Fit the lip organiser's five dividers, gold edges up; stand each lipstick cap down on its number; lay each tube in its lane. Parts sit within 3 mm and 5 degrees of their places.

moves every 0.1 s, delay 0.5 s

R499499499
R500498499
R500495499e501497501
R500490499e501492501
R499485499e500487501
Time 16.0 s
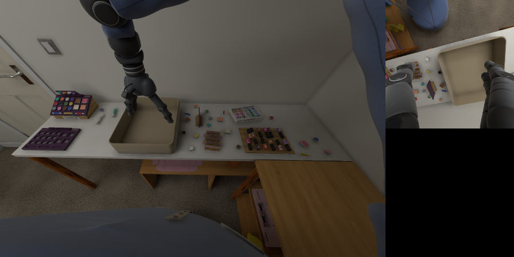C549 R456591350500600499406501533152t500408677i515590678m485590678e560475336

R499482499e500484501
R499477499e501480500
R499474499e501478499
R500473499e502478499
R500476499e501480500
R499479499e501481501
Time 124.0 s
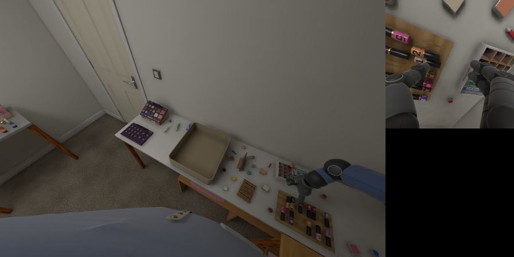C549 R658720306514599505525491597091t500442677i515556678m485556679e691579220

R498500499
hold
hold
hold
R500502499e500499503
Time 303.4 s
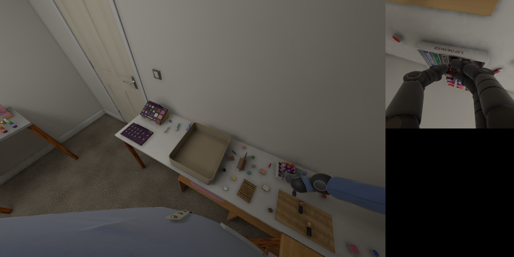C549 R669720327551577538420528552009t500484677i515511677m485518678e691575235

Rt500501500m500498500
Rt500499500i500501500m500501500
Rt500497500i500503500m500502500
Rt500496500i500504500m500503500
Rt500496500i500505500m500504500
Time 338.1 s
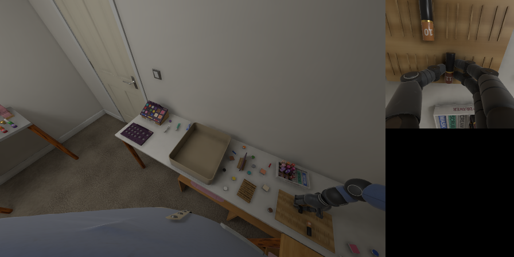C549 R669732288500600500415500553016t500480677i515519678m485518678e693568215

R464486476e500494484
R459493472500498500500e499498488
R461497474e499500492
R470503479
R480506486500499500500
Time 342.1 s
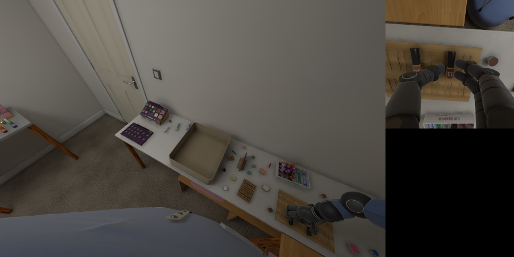C549 R647726273500600500414500550022t500477677i515521678m485522678e693567205

R500489502493497504500
R502491505488495507500
R503493508484493510500e501502543
R505494509481492512500e500502552
R505495509480491514500e497506558
R504497507480491515500e494509560
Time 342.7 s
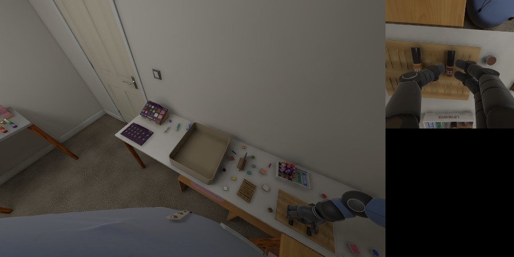C549 R647724273500600499413500550021t500478677i515521678m485521678e693566205

R504498507481491515500
R504499507481491515500
R504500507482492515500
R503502507483493515500
R502502505487495512500e477517562
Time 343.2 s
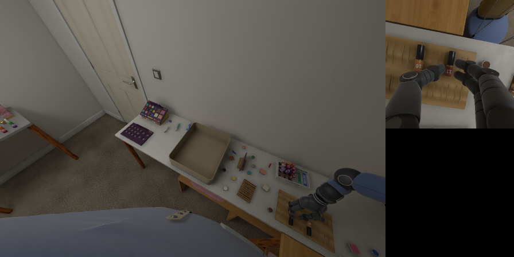C549 R649721275483594472408495539020t500478677i515520678m485521678e693567225

R500503504490496509500e477511555
R500504501e485508534
R500505500498499501500
R500502498499500500500
R499500499
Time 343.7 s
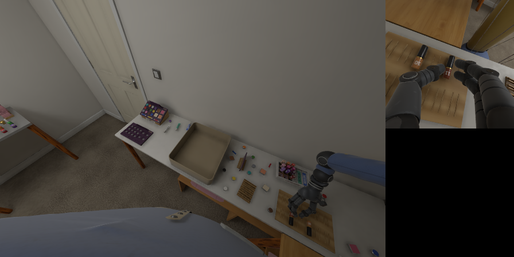C549 R652721278465573442407479529020t500478677i515520678m485521678e686575256

hold
hold
hold
R498502499
R498505498500501500500
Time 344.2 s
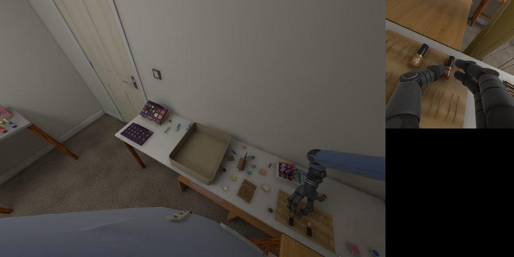C549 R652723279461564434408474529020t500478677i515520678m485521678e681578270

R498511498
R499515498501501500500
R498515499
R499511500
R498507500
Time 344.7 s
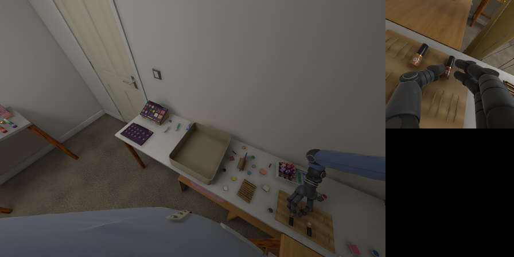C549 R652724279461564434408474529020t500478677i515520678m485521678e680579270

R499503499
hold
hold
Rt500498501
hold
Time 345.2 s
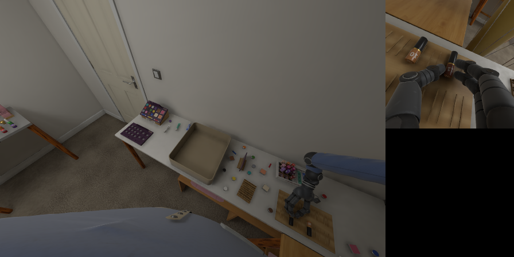C549 R652731279460564435408473530020t500478677i515520678m485521678e678584272

Rt500502501i500496500m500495500
Rt500503501i500495500m500494500
Rt500504500i500495500
Rt500501500i500499500m500497499
Rt500507497i500496498m500493497
Rt500514494i500491496m500487495
Rt500518492i500487495m500483494
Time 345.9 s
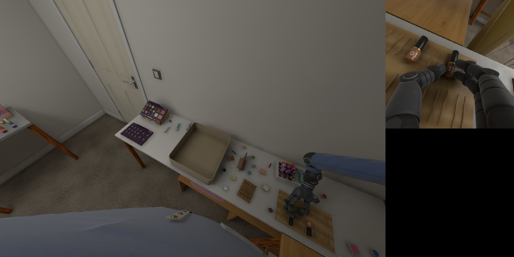C549 R652732279460564434408474530018t500480676i515520678m485521678e678585273

Rm500482494
Ri500488495m500481493
hold
hold
hold
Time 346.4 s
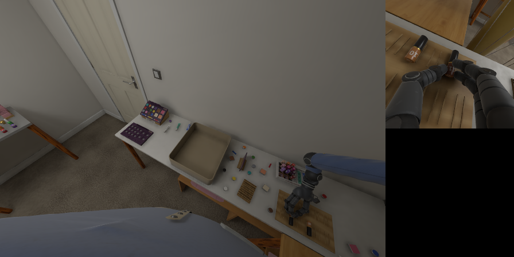C549 R652732279460564435408473530010t500484676i515514677m485520678e678585272

R499500499
hold
R498498499
R498493499500500499500
R499486499i500493498
R499480499t500508497i500502501m500485494
R498478500501500499500t500502499i500507503m500489496
R499479505502500495500e506483494
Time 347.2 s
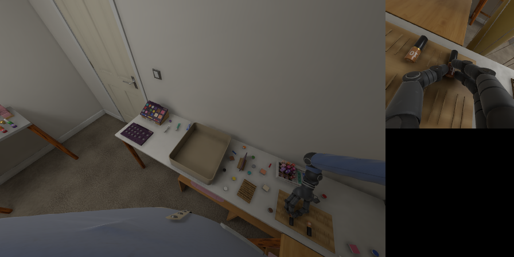C549 R652731279460564435409473530007t500485675i515511676m485519678e678585272

R500480512504501490500e508480490
R501482519507502484500t500505499e509477488
R502483524510503480500
R502483526513504479500
R501485526514504478500
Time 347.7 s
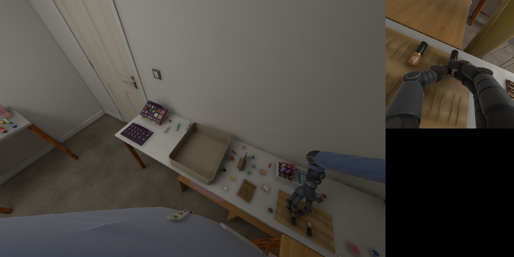C549 R652725278460565435408474530005t500486675i515506674m485520679e681580269

R501486527515505478500t500507497i500499500m500489496
R501487527515505479500t500509496i500497500m500488496
R502488527516506480500t500507497i500499500m500489496
R502489527517506481500t500509497i500498500m500487496e502490496
R502491525517506482500t500510496i500498499m500486495e501494498
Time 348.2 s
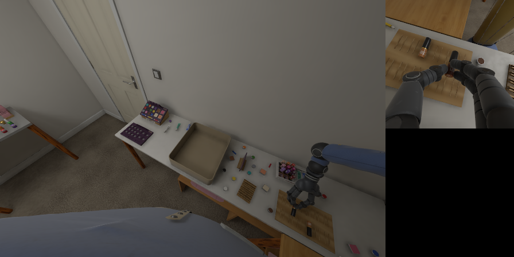C549 R654717289479582447405497531008t500484676i515510675m485519678e686568260

R501491526518505482500t500512495i500496498m500484494e500499500
R501493525519505482500t500513494i500496498m500482493e499503502
R501494525520505483500t500514494i500496498m500481493e498505504
R502495525520505484500t500513494e498511503
R502496525520505485500e498521499
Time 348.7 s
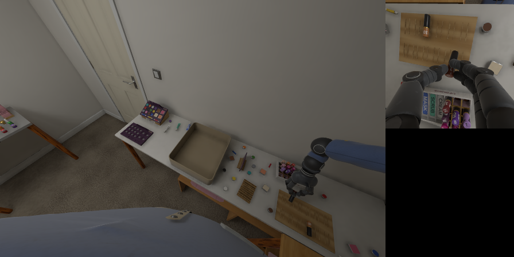C549 R656712304510595472412521543006t500485676i515508675m485519678e688561255

R502498524521505486500t500512495e497523499
R503500521520504487500
R502501517516503489500t500511496i500500501m500481493
R500502512512501492500i500501501
R499504506507500495500t500510496m500482493
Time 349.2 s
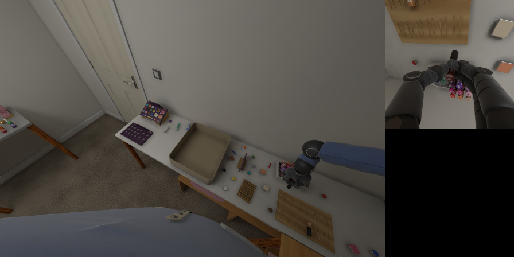C549 R659708319538593501426529560002t500486675i515503673m485519679e688562257

R499505501503500498500t500509496i500502500m500484494
R499504500t500504499i500505502m500488496
Rt500501500i500508503m500491497
Rt500501500m500489497
R498498499m500490497
